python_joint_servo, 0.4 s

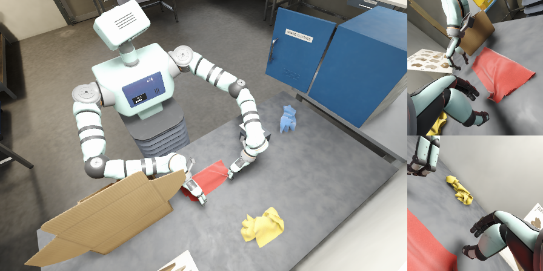R joints 73 32 -84 89 41 -76 112, 574 -31 51, 25 2 -97, 97 8 25, 28, tips 12 19 105, 17 60 105, 3 60 105. L joints 65 43 -62 61 131 -75 -48, 567 168 55, 0 0 -100, -8 100 0, 35, tips 12 -16 104, 18 -63 105, 4 -63 105. Torso joints 295. Base. Camera 884 -138 925, -54 28 -79, 54 84 -7
right.servo_j([1.279, 0.559, -1.473, 1.558, 0.714, -1.318, 1.958])
right.gripper.move(0.028)
right.move_thumb(0.012, 0.019, 0.105)
right.move_index(0.017, 0.060, 0.105)
right.move_middle(0.003, 0.060, 0.105)
left.servo_j([1.138, 0.758, -1.075, 1.059, 2.288, -1.303, -0.831])
left.gripper.move(0.035)
left.move_thumb(0.012, -0.016, 0.104)
left.move_index(0.018, -0.063, 0.105)
left.move_middle(0.004, -0.063, 0.105)
torso.move(0.295)
base.move(0.000, 0.000, 0.000)

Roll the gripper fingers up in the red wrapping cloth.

right.servo_j([1.302, 0.571, -1.434, 1.660, 0.790, -1.445, 1.994])
right.gripper.move(0.038)
right.move_thumb(0.013, 0.013, 0.105)
right.move_index(0.017, 0.066, 0.105)
right.move_middle(0.003, 0.066, 0.105)
left.servo_j([1.157, 0.815, -1.062, 1.122, 2.316, -1.343, -0.780])
left.move_thumb(0.012, -0.015, 0.104)
